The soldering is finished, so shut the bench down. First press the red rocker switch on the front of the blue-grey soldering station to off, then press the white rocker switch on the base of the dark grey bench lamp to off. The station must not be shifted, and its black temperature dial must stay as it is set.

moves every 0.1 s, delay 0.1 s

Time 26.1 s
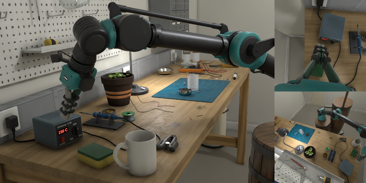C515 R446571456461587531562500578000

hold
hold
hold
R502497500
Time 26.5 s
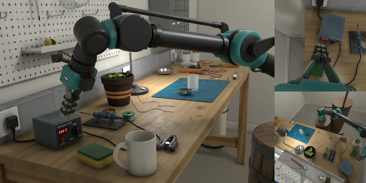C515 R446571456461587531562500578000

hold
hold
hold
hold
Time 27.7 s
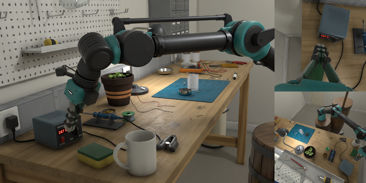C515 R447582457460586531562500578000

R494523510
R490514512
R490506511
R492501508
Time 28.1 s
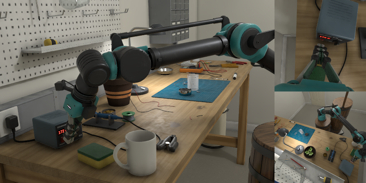C515 R444592462460586531562500578000

R495499505
R496498504
hold
hold
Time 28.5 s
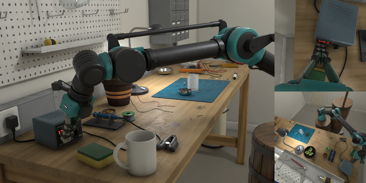C515 R441592464461587531562500578000

hold
R507498497
R514495494
R524487495
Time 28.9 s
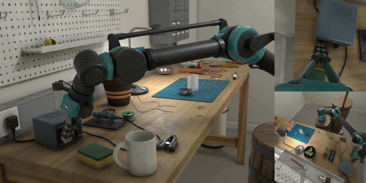C515 R443592463461587531562500578000

R531479501
R534472512
R533467522
R530466530
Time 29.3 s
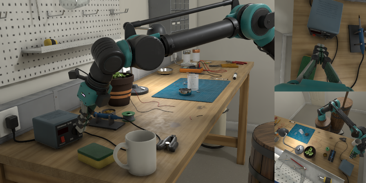C515 R454584464460586531562501579000

R528467533500499500500
R526468536
R525470538500499499500
R524474541500499499500
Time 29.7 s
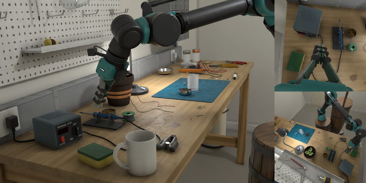C515 R467569481460586530561501579000

R523476542500499500500
R523478544501499500500
R523481544501499500500
R523483545500499500500
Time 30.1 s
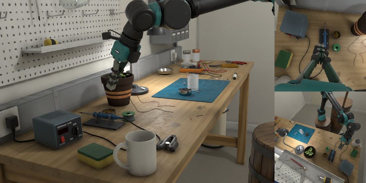C515 R477559499459587529559500581000

R523485547500499500500
R523487548501498500500
R522489547
R522491547500499500500
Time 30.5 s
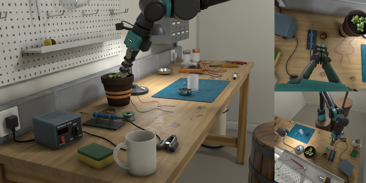C515 R486554520458586528557501582000

R522492548500499500500
R522493549501498500500
R522495548501498500500
R521496548
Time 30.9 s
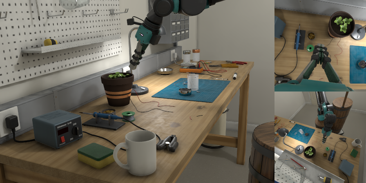C515 R494551538458587527555501583000

R521497549500499500500
R521498549
R520499550501499500500
R519502550501498500500
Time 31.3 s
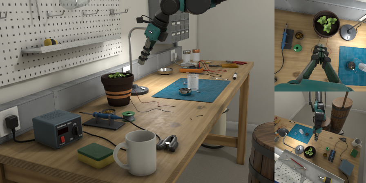C515 R503551562457587526553501585000

R518504550
R517506550501499500500
R514508550
R512512549501499500500
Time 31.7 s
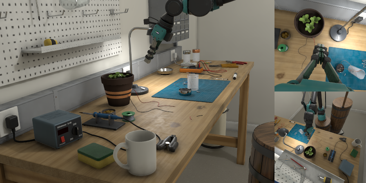C515 R509553582456586525551501586000

R509516549
R506519548
R503522546500500499500
R499526542
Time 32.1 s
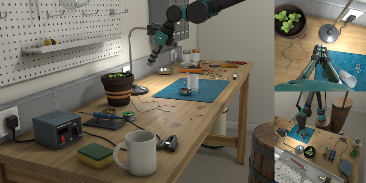C515 R513562606456586524550501587000

R496529537501500500500
R494527528
R493523518
R494517510
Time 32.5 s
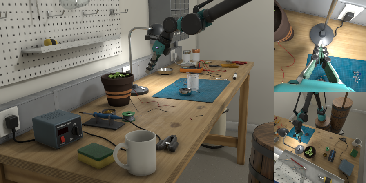C515 R510574620456586525549501587000

R495511505
R498505502
hold
hold
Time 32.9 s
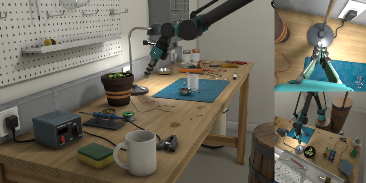C515 R508579623456586525550500587000

hold
hold
hold
R501498499
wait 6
R496502502
R492506504
R488512507500501500500
